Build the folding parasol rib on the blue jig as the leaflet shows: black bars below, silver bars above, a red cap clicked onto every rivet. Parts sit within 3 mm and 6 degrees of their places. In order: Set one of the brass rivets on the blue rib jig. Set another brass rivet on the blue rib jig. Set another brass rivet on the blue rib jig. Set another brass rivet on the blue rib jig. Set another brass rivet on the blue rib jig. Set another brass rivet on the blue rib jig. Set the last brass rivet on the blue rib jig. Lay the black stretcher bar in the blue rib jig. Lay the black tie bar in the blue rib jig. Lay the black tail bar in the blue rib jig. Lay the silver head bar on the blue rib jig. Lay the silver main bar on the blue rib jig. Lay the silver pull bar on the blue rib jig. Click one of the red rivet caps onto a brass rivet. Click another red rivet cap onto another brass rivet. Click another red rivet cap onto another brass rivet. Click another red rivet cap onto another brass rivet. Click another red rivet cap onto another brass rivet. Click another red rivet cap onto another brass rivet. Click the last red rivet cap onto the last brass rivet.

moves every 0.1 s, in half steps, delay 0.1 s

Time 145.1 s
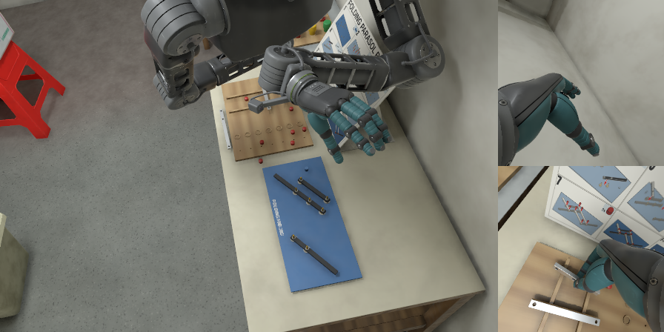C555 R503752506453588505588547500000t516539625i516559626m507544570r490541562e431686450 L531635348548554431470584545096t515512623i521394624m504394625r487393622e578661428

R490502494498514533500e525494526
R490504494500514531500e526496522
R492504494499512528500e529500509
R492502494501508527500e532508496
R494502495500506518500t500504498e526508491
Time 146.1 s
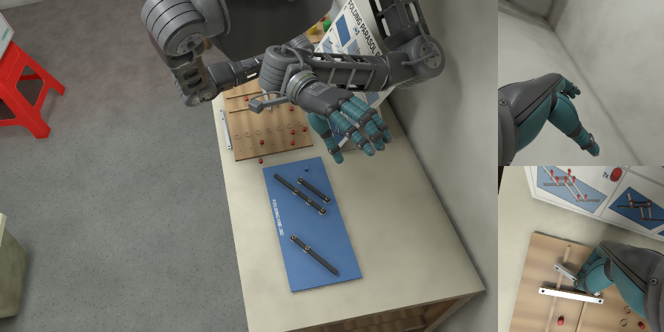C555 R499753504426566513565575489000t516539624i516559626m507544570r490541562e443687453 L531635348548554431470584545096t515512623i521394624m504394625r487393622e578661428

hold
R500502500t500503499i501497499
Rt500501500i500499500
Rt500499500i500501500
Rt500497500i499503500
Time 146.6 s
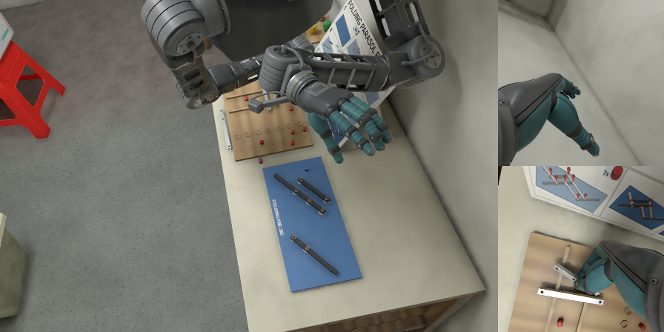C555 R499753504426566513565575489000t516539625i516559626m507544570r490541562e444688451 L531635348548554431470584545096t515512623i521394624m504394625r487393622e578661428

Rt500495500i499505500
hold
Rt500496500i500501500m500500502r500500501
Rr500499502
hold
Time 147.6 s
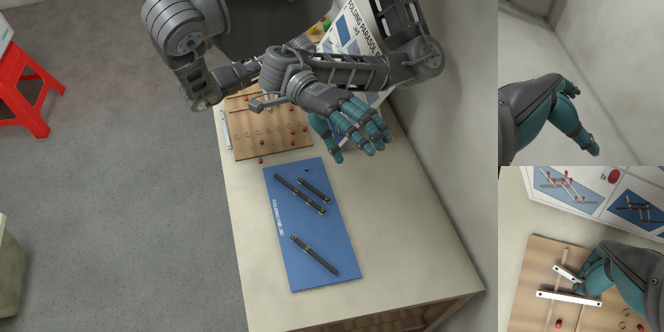C555 R501753504426566513565575489006t515532624i515563626m507544572r490540565e446689449 L531635348548554431470584545096t515512623i521394624m504394625r487393622e578661428

R511486499t500496500i500503499m500500501e507500501
R506488500498500496500r500500501e498500499
R500492500498500490500m499500501
R497494500497500482500
R497494500495500472500m500500501
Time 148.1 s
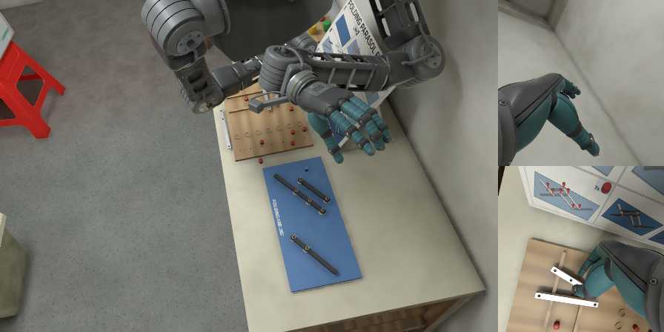C555 R502750504429570513569572488011t515529624i515565625m506544574r490540566e447690448 L531635348548554431470584545096t515512623i521394624m504394625r487393622e578661428

R494494500493500468500
R492494501493500465500
R490494502493500465500
R490496502494500466500
R490498502494502466500
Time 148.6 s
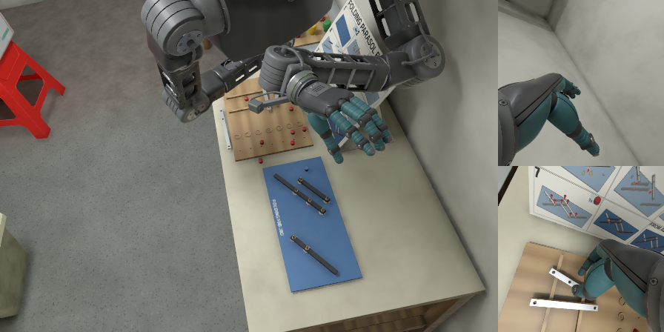C555 R502750504454588508587547485011t515529624i515566625m507544574r490540566e437691442 L531635348548554431470584545096t515512623i521394624m504394625r487393622e578661428

R489500504493502465500
R489500504493500465500
R487502502493500465500
R487504502494500466500
R487506502495500469500e488502477
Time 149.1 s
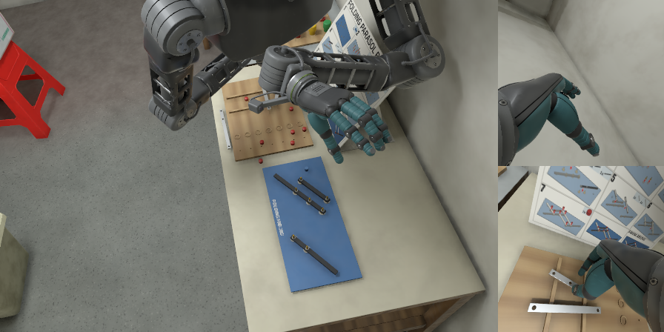C555 R500750504485599503597516482011t515529624i515566625m507544574r490540566e429690435 L531635348548554431470584545096t515512623i521394624m504394625r487393622e578661428

R492504503497500476500
R493502502497500485500
hold
hold
hold
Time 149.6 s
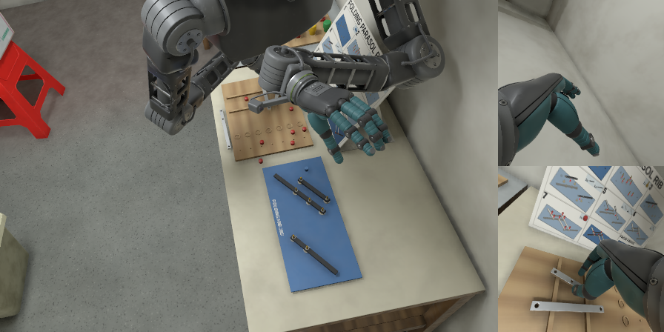C555 R499750505500600500598500483011t515529624i515566625m507544574r490540566e427690432 L531635348548554431470584545096t515512623i521394624m504394625r487393622e578661428

R500510497
R497518495
R497520495
R497516497
R500508500
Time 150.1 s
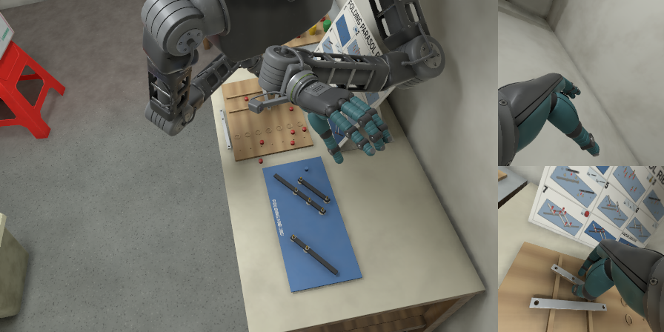C555 R498754504500600500598500483011t515529624i515566625m507544574r490540566e427690431 L531635348548554431470584545096t515512623i521394624m504394625r487393622e578661428

hold
hold
Rt500505500i500496500
hold
Rt500505500
Rt500505500i500496500
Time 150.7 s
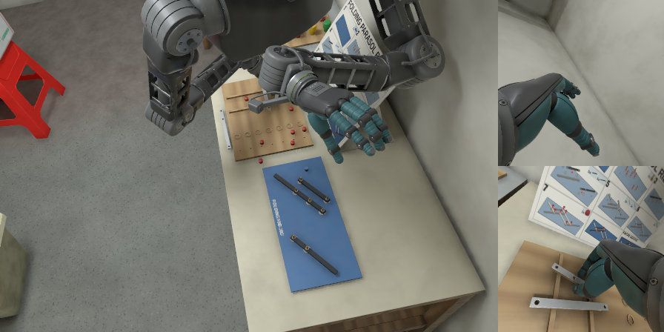C555 R498754504500600500598500483007t515532624i515563625m507544574r490540566e427691431 L531635348548554431470584545096t515512623i521394624m504394625r487393622e578661428

Ri500496500
Rt499505500i500496500
Rt500502499i500499499
Rt500503499i500498499m500500498r500500499
Rm500500497r500500498
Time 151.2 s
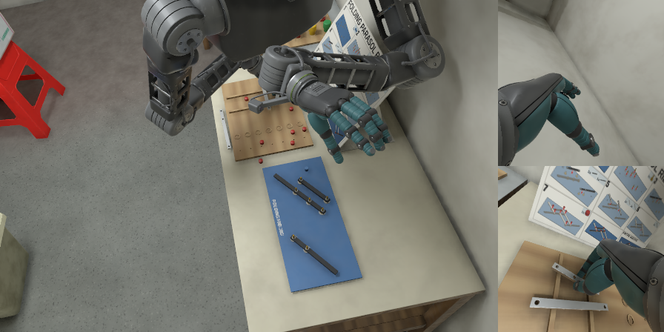C555 R498754504500600500598500483001t515536625i516560626m507544574r490540566e427690431 L531635348548554431470584545096t515512623i521394624m504394625r487393622e578661428

R500490500t500503499i500496499r500500497
R500480500m500500498
R500472500
R500470500
R500474500497500500500
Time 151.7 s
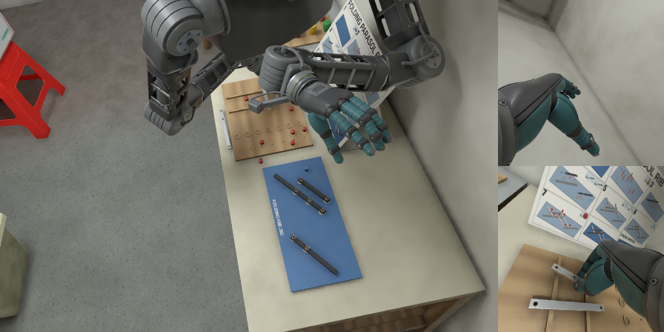C555 R498751504500600500598500483001t515536624i516560625m507544571r490540563e426690431 L531635348548554431470584545096t515512623i521394624m504394625r487393622e578661428

R500482500
R500490500
hold
hold
hold
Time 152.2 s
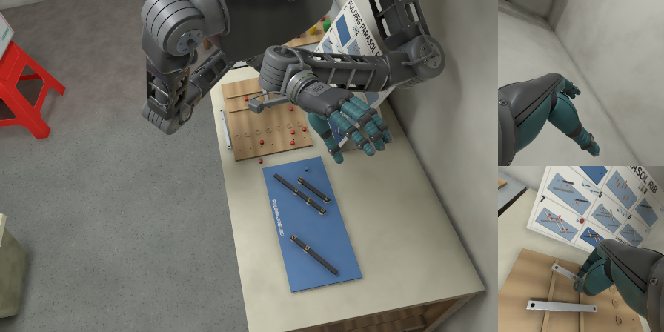C555 R498747504500600499598500483001t515536624i516559625m507544571r490540563e425690431 L531635348548554431470584545096t515512623i521394624m504394625r487393622e578661428

B503499500
B511495500
B524489500
R501500493 B536483499
B546478499
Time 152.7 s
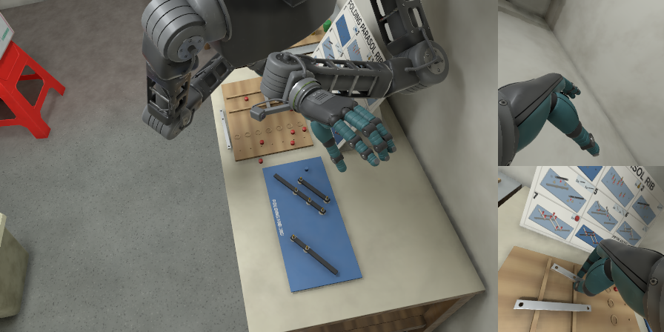C555 R499747497500600499598500483001t515536624i516559625m507544571r490540563e426690426 L532635342548554431470584545096t515512623i521394624m504394625r487393622e579661422

Rt501504499i500498500r500501499 B552475499
B555474500
B555475500
B552476500
B545479499
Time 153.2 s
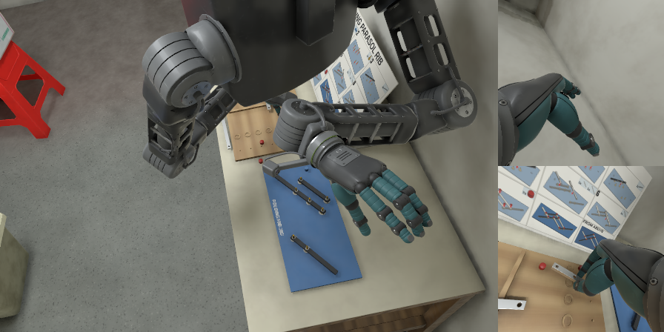C555 R505747465500600499598500482001t515536624i515560626m507544571r490541562e431690397 L537635310548554431470584545096t515512623i521394624m504394625r487393622e584661392

B536484499
B524489500
B511494500
hold
hold
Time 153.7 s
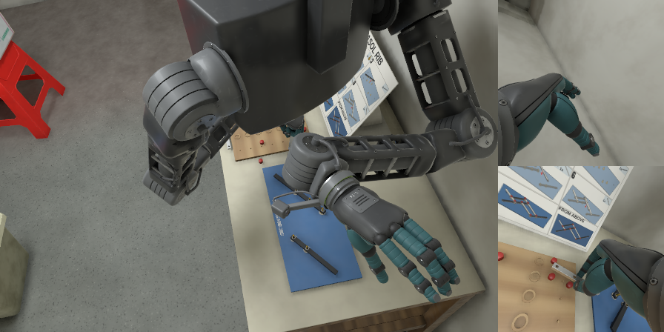C555 R508747449500600499598500482001t515536624i515560626m507544571r490541562e434690378 L540635294548554431470584545096t515512623i521394624m504394625r487393622e587661373

Rt501502500i501496499
hold
hold
hold
R500496500500496500500
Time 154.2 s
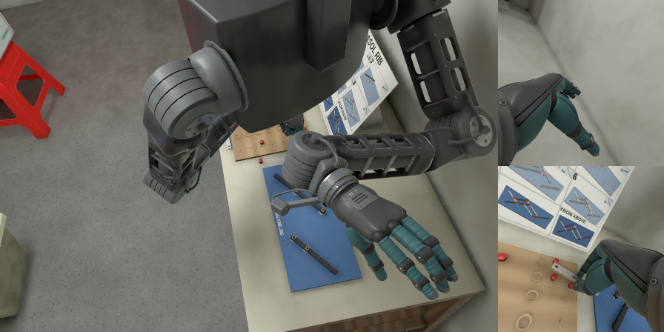C555 R508747451500600499598500482002t516535625i516560626m507544571r490541562e434690379 L540635295548554431470584545096t515512623i521394624m504394625r487393622e587661374

R500492500500490500500
R500490497500482500500
R500490497500474500500t500504499i500497499
R501490496501468498500
R501488493501464498500
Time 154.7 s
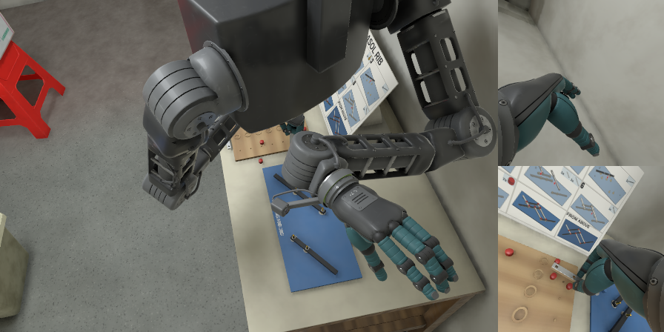C555 R508744450500600499600500498001t516536625i516560626m507544571r490541562e434690375 L540635295548554431470584545096t515512623i521394624m504394625r487393622e587661374

R502488491501462498500
R502490488500462500500e517508452
R503490487500464500500e522506450
R503490484501464498500e522504450
R501492483503464500500
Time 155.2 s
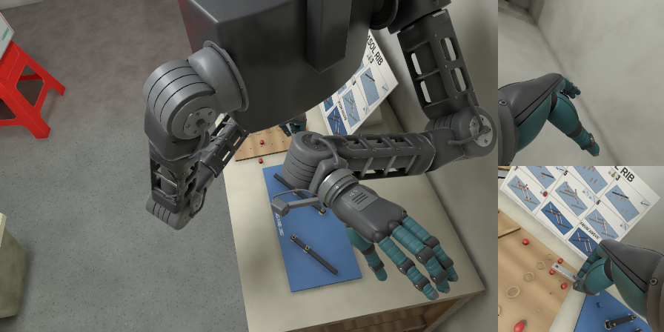C555 R509741447501600500595499532001t516536625i516560626m507544571r490541562e437692362 L540635295548554431470584545096t515512623i521394624m504394625r487393622e587661374

R503494481502464501500
R504492480500464500500
R505494478500462500500
R504496477502462501500
R505496475502464501500
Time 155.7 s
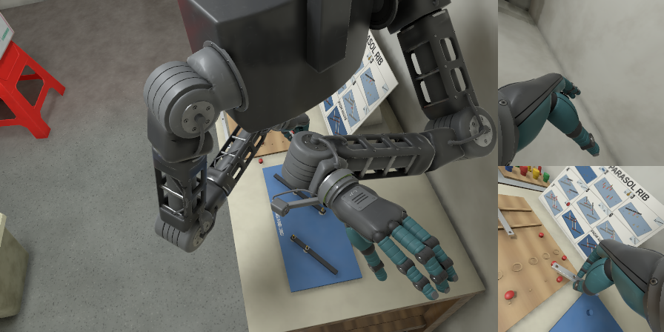C555 R509740442501600501578499563001t516536625i516560626m507544571r490541562e444692349 L540635295548554431470584545096t515512623i521394624m504394625r487393622e587661374

R505498473500464500500e551490441
R505498473501464498500e557486439
R505498473502464501500e556484443
R504498474502464501500e558480447
R505500475502462501500e561476450
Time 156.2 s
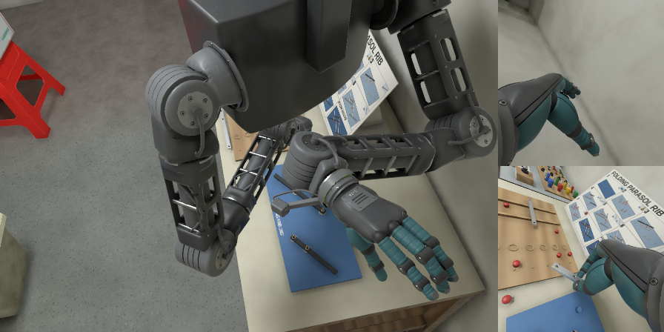C555 R511739435500600501553499585001t516536625i516560626m507544571r490541562e458689333 L540635295548554431470584545096t515512623i521394624m504394625r487393622e587661374

R506502474500462500500e563472454
R506502474502464501500e566470456
R504502474502464501500
R504502474500464500500
R504502474499464502500e550468475
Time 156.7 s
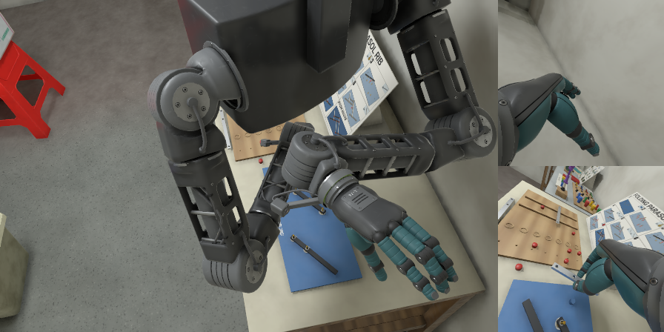C555 R512739428500600502520498598001t516536625i516560626m507544571r490541562e475682321 L540635295548554431470584545096t515512623i521394624m504394625r487393622e587662374

R505502475500464503500e536478486
R505502478502462501500e526486491
R504504480502462501500e521492497
R504504480500464500500e516494503
R504504483500464500500e513500509
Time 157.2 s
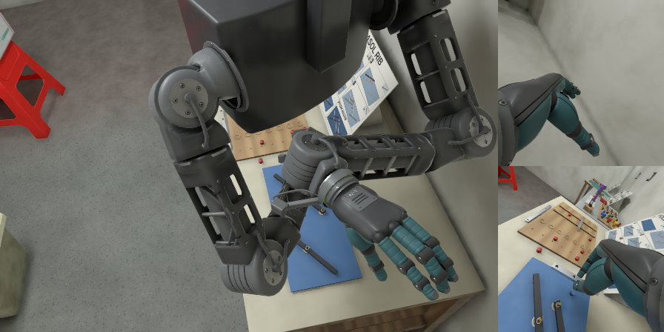C555 R513740421498600502486498599001t516536625i516560626m507544571r490541562e485676317 L540635295548554431470584545096t515512623i521394624m504394625r487393622e587662374

R505504485500464500500e512506513
R503504487502464501500e510510516
R502506488500462503500e509510521
R502508488499462502500e512510523
R502506491500464500500e520504520
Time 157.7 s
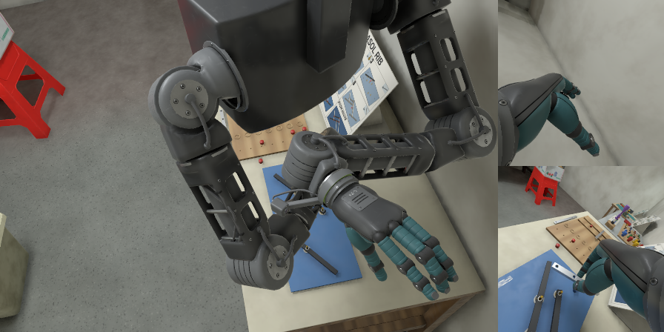C555 R514741418497600502453497588001t516536625i516560626m507544571r490541562e487677320 L540635295548554431470584545096t515512623i521394624m504394625r487393622e587661374

R502506491500464500500
R503506490500464500500
R504508493499464502500
R501508496499464502500
R500508497500464500500e524504528
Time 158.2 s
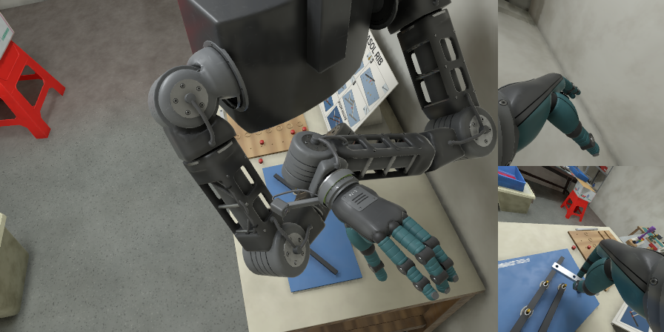C555 R515743415496600501426496567001t516536625i516560626m507544571r490541562e495677325 L540635295548554431470584545096t515512623i521394624m504394625r487393622e587661374

R500508497498466499500e509514529
R500506500500474500500e502514528
R500506500500482500500e500512521
R500510500e493512515
R500516500e487514512
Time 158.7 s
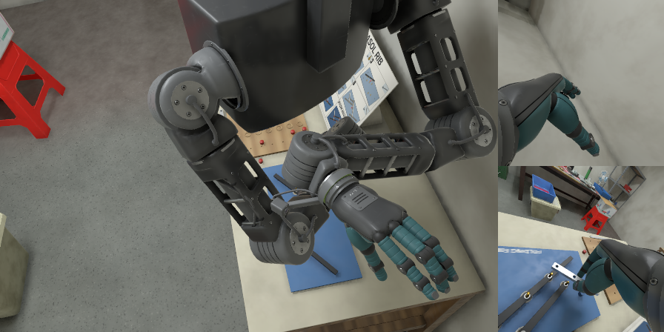C555 R515745415496600500412496547001t516536625i516560626m507544571r490541562e498679332 L540635295548554431470584545096t515512623i521394624m504394625r487393622e587661374

R500516500e484512513
R500512500e487512510
Re492508506
hold
hold
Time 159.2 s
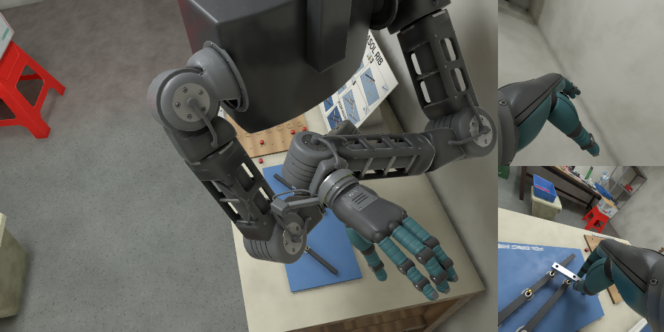C555 R514748415496600499412496548001t516536625i516560626m507544571r490541562e495682334 L540635295548554431470584545096t515512623i521394624m504394625r487393622e587662374

R501500498497496500500e498504506
R501502498499492502500t499503499e495506512
R500502500499492502500e494508513
R500502500500494500500e494508513
R501504498500496500500e491508511
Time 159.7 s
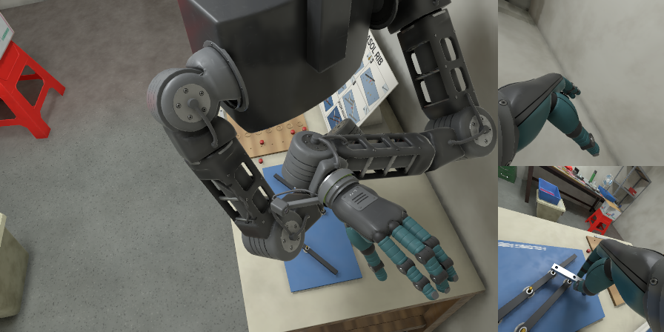C555 R515749415495600498410496543001t515536625i516560626m507544571r490541562e494683336 L540635295548554431470584545096t515512623i521394624m504394625r487393622e587661374

R500504500e488510511
R499504502e487510510
R499504502e487510510
R499506502
R499506502
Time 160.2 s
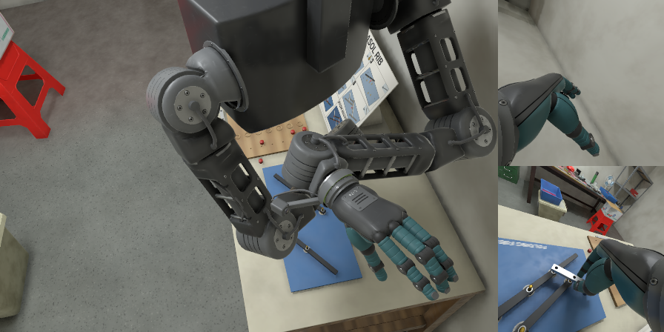C555 R514750415495600498409496542001t515536625i516560626m507544571r490541562e491686339 L540635295548554431470584545096t515512623i521394624m504394625r487393622e587661374

R500506500
R500506500
R500506500
hold
hold
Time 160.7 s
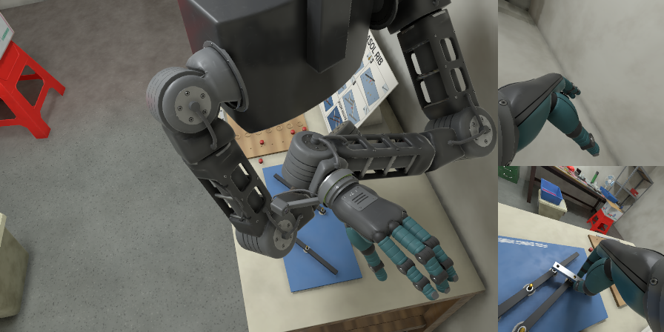C555 R514752415495600498409496542001t515536625i516560626m507544571r490541562e490686340 L540635295548554431470584545096t515512623i521394624m504394625r487393622e587661374

hold
R500504500
R500508500
R500508500t501503499
R500508500i500498499
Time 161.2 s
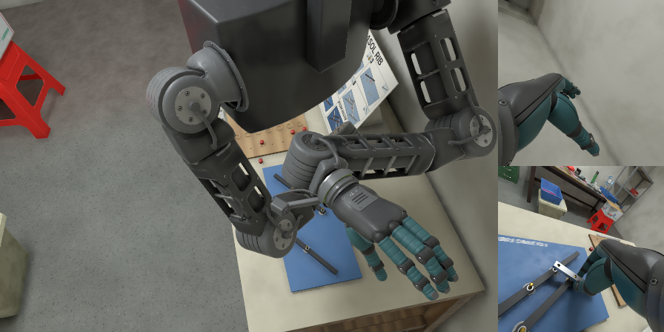C555 R514752415495600498409496542001t515536625i516560625m507544571r490541562e490686340 L540635295548554431470584545096t515512623i521394624m504394625r487393622e587661374

Rt500501500i500499500
Rt500499500i500501500
Rt500496500i500503500
Rt500495500i500505500
Rt500493500i499506500m500500502r500499502
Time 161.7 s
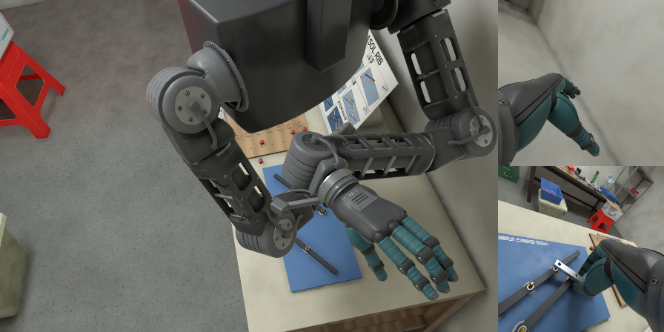C555 R514753415495600498409496542004t515534625i516561625m507544571r490541562e490686340 L540635295548554431470584545096t515512623i521394624m504394625r487393622e587661374

Rt500495500i499503500r500499503
hold
R500498500m500500502r500500502
R500490500
R500482500
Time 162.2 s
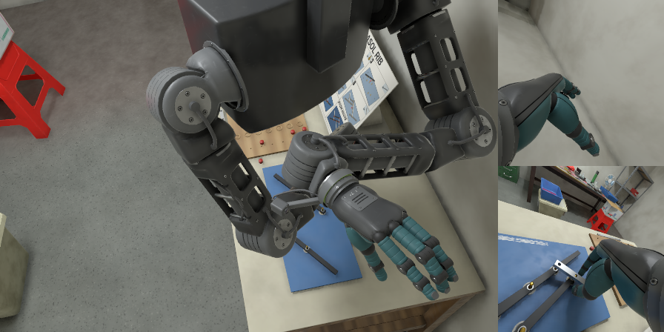C555 R514753415495600498409496542012t515528625i515566625m507544574r490540565e490686340 L540635295548554431470584545096t515512623i521394624m504394625r487393622e587661374

R500474500
R500472500
R501476498
R501484498
R500492500
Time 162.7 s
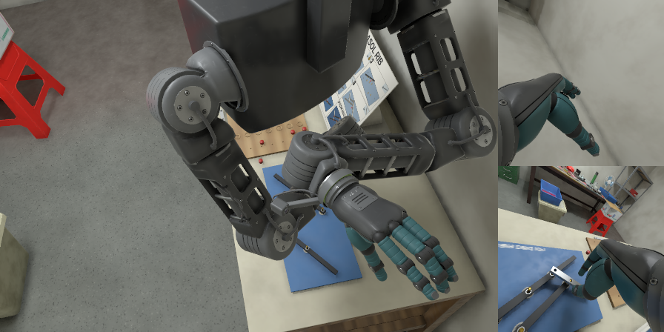C555 R515747415495600498409496542012t515528625i515566625m507544574r490540566e490686339 L540635295548554431470584545096t515512623i521394624m504394625r487393622e587661374

hold
hold
R499504502494498500500e499504510
R499508502490498499500e499508520
R499508504489498501500e498508524
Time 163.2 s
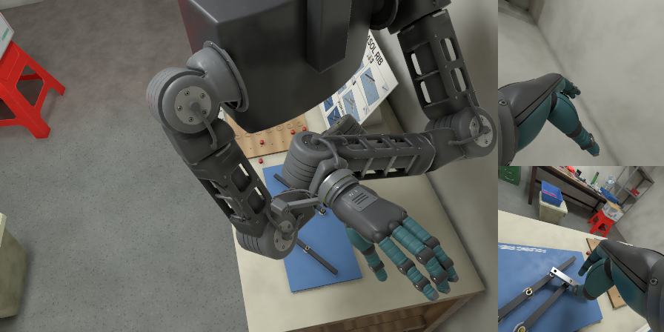C555 R514747415495600496409497542012t515528625i515566625m507544574r490540566e490686339 L540635295548554431470584545096t515512623i521394624m504394625r487393622e587661374

R499510504489498501500e498508524
R500516503490498499500e495510525
R497522503494498500500e490510521
R497520500e489508517
R500512500e490506512
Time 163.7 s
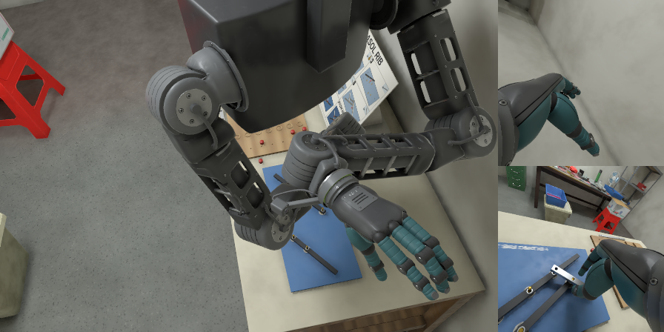C555 R514751415495599488408500540012t515528625i515566625m507544574r490540566e489688345 L540635295548554431470584545096t515512623i521394624m504394625r487393622e587661374

R500506500498500499500e492504506
R500502500
hold
Rt500506500i501495500
hold
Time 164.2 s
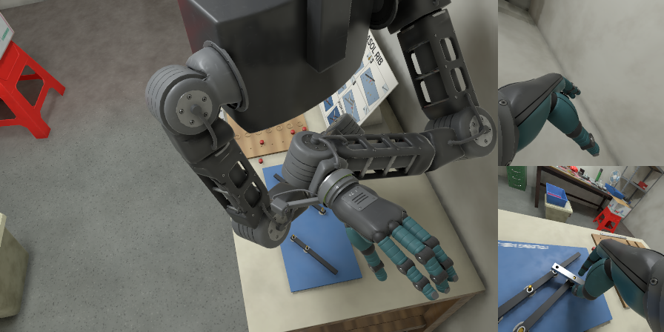C555 R514752415495599487408501540012t515528625i515565625m507544574r490540566e487689347 L540635295548554431470584545096t515512623i521394624m504394625r487393622e587661374

Rt500506500i500495500
Rt500505500i500495500
Rt500505500i500495500
Rt500505500i501494500
Rt500505500i501494500
